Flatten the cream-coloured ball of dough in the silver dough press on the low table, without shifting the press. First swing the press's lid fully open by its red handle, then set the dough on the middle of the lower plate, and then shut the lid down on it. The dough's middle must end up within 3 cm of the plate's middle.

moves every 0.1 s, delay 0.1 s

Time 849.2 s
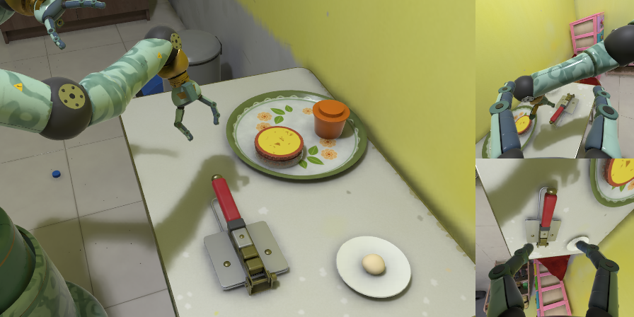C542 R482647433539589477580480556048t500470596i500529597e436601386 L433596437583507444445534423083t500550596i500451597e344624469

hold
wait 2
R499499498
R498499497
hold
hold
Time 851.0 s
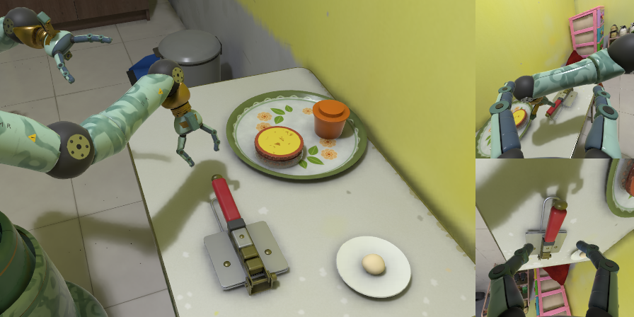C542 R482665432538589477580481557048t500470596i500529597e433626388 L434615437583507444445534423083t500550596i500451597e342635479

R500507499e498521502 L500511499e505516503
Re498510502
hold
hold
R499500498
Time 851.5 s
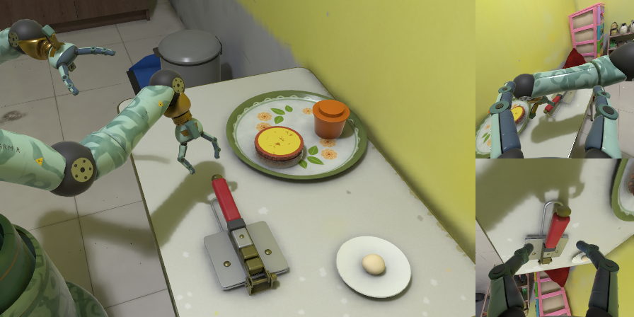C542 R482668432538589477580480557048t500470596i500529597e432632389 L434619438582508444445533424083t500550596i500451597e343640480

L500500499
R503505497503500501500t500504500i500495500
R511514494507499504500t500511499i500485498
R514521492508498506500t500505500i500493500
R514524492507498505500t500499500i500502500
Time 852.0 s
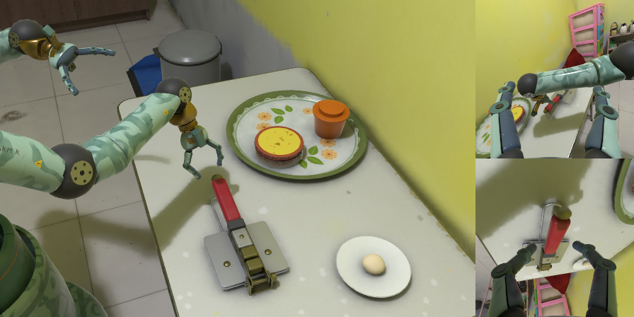C542 R486674430534593484580480556031t500478596i500520596e433632387 L434619438582508444445533424083t500550596i500451597e343640480

R511524493505499503500
R508521495
R504514497t500505500i500495500
R501506499t500505500i500499500
R500501499t500505500i500501500
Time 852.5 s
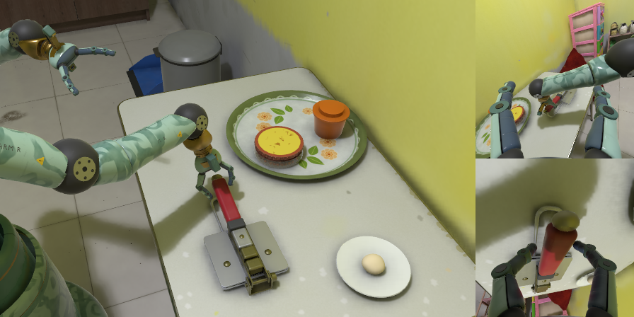C542 R490684428531594489580480556037t500476596i500524597e434630388 L434619438582508444445533424083t500550596i500451597e343640480

Rt500505500i500502500
Rt500505500
hold
Rt500501500i500497500
Rt500507498i500487498
Rt500514495i500477494
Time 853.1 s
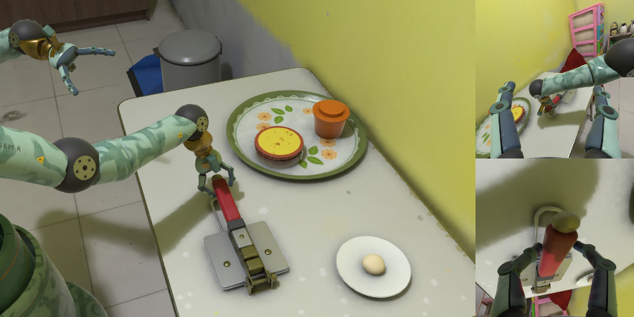C542 R490684428531594489580480556031t500481596i500523597e434630389 L434619438582508444445533424083t500550596i500451597e343640480

Rt500517494i500476492
Rt500516494
R499493499500501499500t500519492i500474489
R500483497501502498500t500520491i500472488
R501473494501503496500
R502463490501504495500
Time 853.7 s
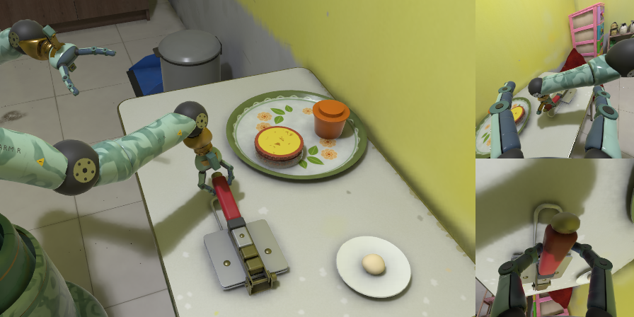C542 R490679428533594489581478554027t500483596i500521596e434632385 L434619438582508444445533424083t500550596i500451597e343640480

R504458485501506495500
R506457481500507496500
R508458477500507496500
R509459473500507496500
R510462470499508497500
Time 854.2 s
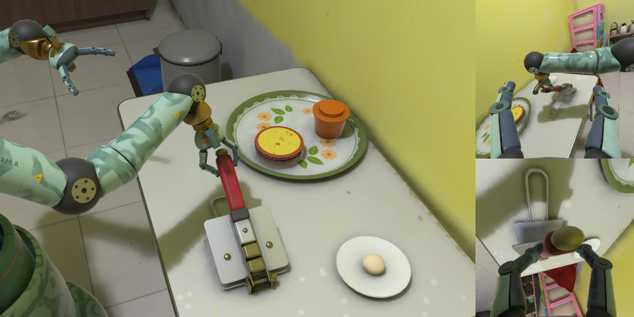C542 R493659419538591485585472545027t500483596i500521597e436632378 L434619438582508444445533424083t500550596i500451597e343639480

R512466467499508497500
R513470464499508498500
R514475461498509499500
R515480459498509499500
R515484457498508500500
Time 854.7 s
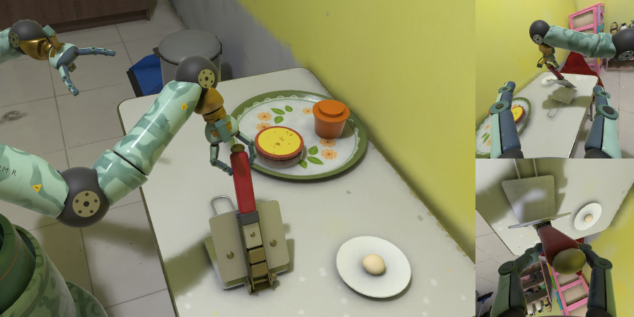C542 R500642400538589477590469531027t500484596i500521597e442628369 L434619438582508444445533424083t500550596i500451597e343639480

R516489456497508501500
R517494456497508502500
R516498458498507502500
R514502462498506502500
R512504467498505502500
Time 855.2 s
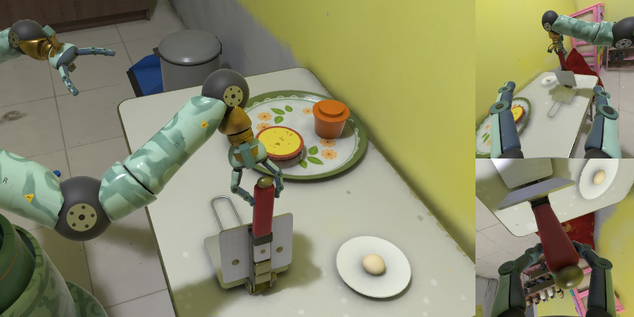C542 R509637377532589468595473519027t500484595i500521597e446623359 L434619437582508444445533424083t500550596i500451597e343640480

R510505473498504502500
R508506479498503502500
R506505483499503502500
R504504486
R503504489499501500500t500518493i500471487
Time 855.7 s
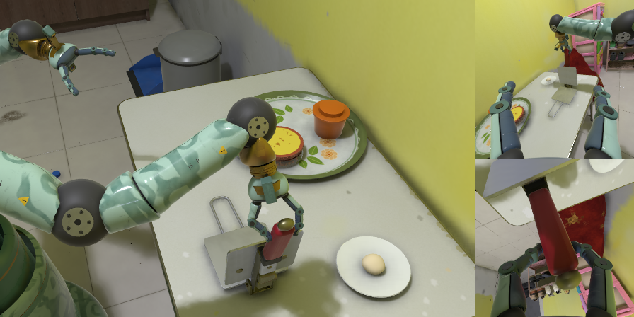C542 R515640361524590463597479512027t500484595i500521597e448619354 L434619437582508444445533424083t500550596i500451597e343640480

R501502493499501500500
hold
R499500500500501500500
hold
R499500500t500510497i500484495
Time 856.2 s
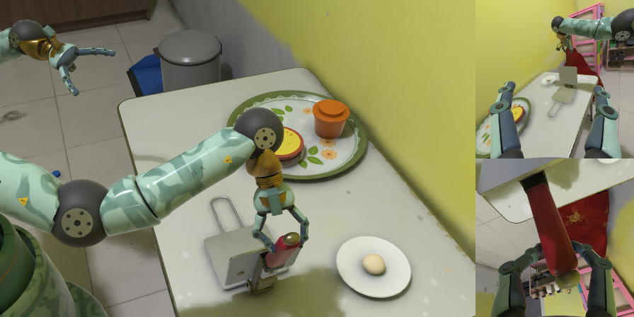C542 R516641359523590462597480512027t500484596i500521597e448619354 L434619437582508444445533424083t500550596i500451597e343640480

Rt500499500i500499500
Rt500498500i500502500
Rt500496500i500504500
Rt500490500i500507500
Rt500489500i500507500
Rt500493500i500503500
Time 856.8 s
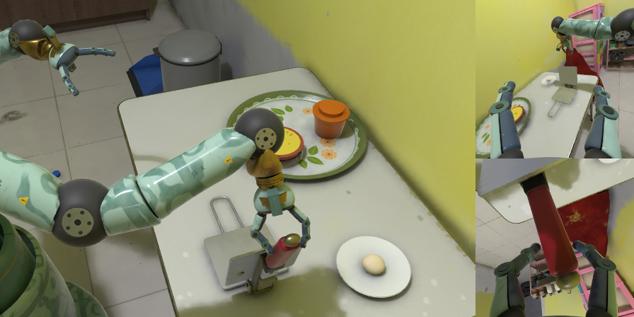C542 R516641359523590462597480511040t500476596i500527597e448619354 L434619437582508444445533424083t500550596i500451597e343640480

hold
R497499505503499499500t500499501i500501500
R493498516508497497500i500501500e496505498
R490497522515494495500
R489497521522492494500
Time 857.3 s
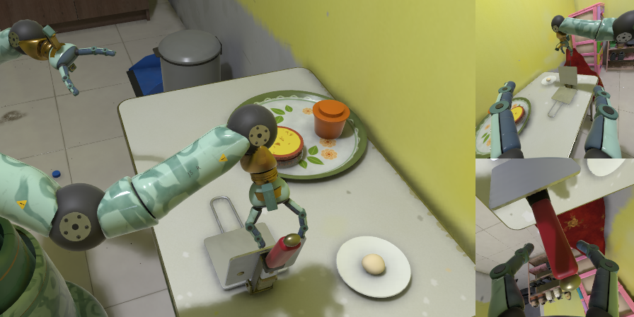C542 R514641364527592471596476513048t500471597i500530597e447620353 L434619437582508444445533424083t500550596i500451597e343639480

R490497518526491493500
R492498516527490492500
R493498513524491492500
R494498510519493494500
R496499506512496496500
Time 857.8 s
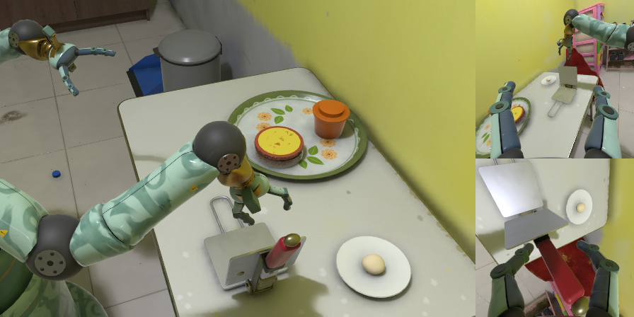C542 R510640374541589519589456513048t500471597i500530597e439630349 L434619437582508444445533424083t500550596i500451597e343639480

hold
R499499500501500500500
hold
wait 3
R499499501
hold
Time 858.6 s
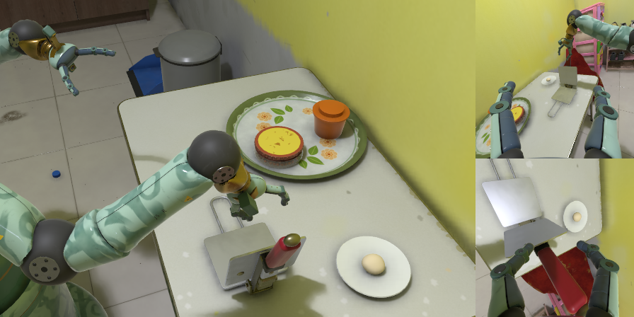C542 R509640376542587527588454512048t500471597i500530597e437632349 L434619437582508444445533424083t500550596i500451597e343639480

hold
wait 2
L499501500
Re503502501 L499504500e502502504
Re504505501 L500506500499500500500e503503508
R500498500e505505501 L500508500e503505506
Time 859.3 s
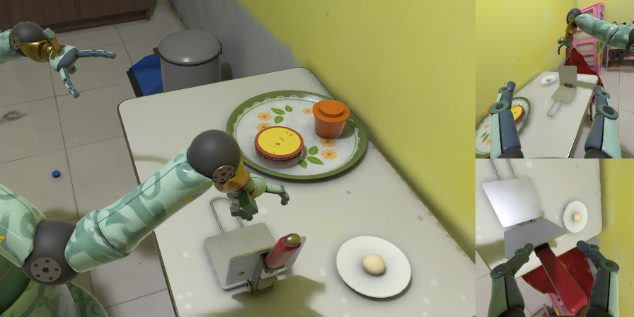C542 R509640376542587527588454512048t500471597i500530597e438632349 L434620437582508444445533424083t500550596i500451597e343639481

Re505506501 L500510500e502508502
R499498500e506507501 L500513500500500501500e502512500
Re507508501 L500515500e502514500
Re507510501 L500517500499500501500e502515501
Re508510502 L500519500499500502500e502516501
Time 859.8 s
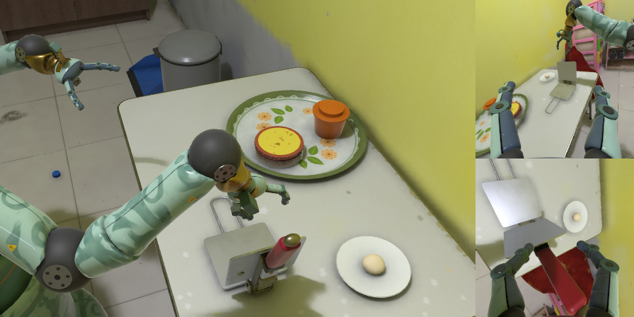C542 R510640376542587527588454512048t500471597i500530597e441638349 L435629438582508444444531423083t500550596i500451597e343646482

Re509511502 L500520500e502518500
Re510511502 L500522501500500501500e502519500
R499498500e510512502 L501524501499500502500e502520501
Re511511502 L501524500499500502500e503520501
Re511511502 L501525500499500502500e502521500
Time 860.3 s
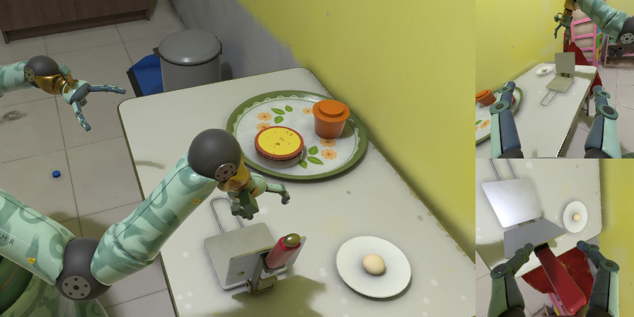C542 R510640376542587527588454512048t500471597i500530597e446644350 L436642438582511444443528423083t500550596i500451597e344657483

Re511511503 L501526501499500502500e501521500
Re511511503 L501527501500500502500e501520501
Re511510502 L501528500500500502500e501520501
Re511507495 L501528500499500502500e501520501
Re510503487 L500527500499500503500e501520501
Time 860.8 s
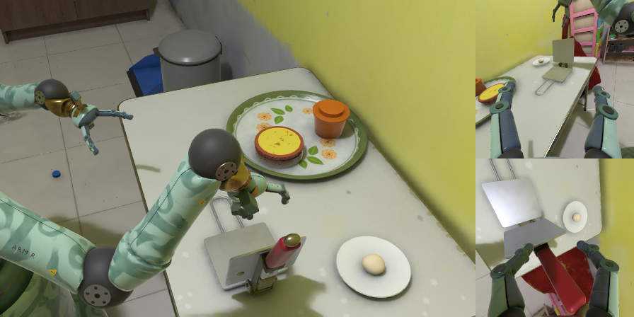C542 R510640376542587527588454512048t500471597i500530597e451649351 L437656438582513444442525422083t500550596i500451597e344666483

Re509502485 L500527500499500503500e501520501
Re509502487 L501526501499500502500e502520500
Re509502490 L501524501499500502500e502520500
Re508502491 L500523500499500502500e502520501
R499499500500499500500e508502492 L500523500499500502500e503521501
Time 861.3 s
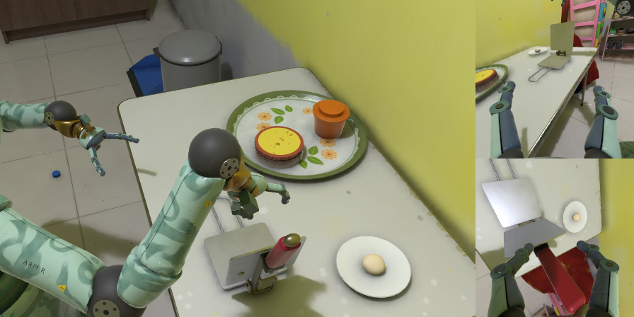C542 R510640376542587527588454512048t500471597i500530597e456650344 L437671439581516443441521422083t500550596i500451597e344677483

Re508503495 L500521500499500502500e503522500
Re508504497 L500519501e503522500
Re506503497 L500518501500500502500e503518500
R499500500e504502497 L500516500499500502500e503513500
Re503501497 L500513500499500501500e502510501
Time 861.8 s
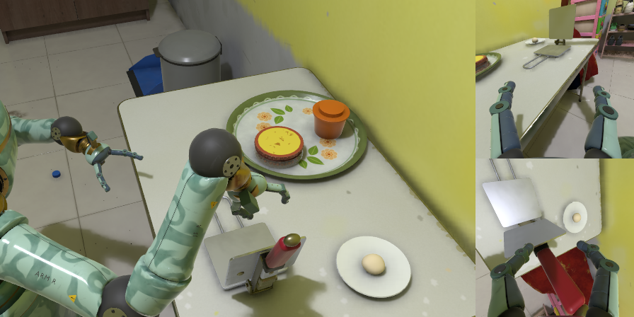C542 R510640376542587527588454512048t500471597i500530597e461652340 L438683439580518443440517422083t500550596i500451597e345688483

Re503501498 L500512500e502509501
L500509500500500501500e502508500
L499507500e502506500
R499500500 L499504500e501503500
hold
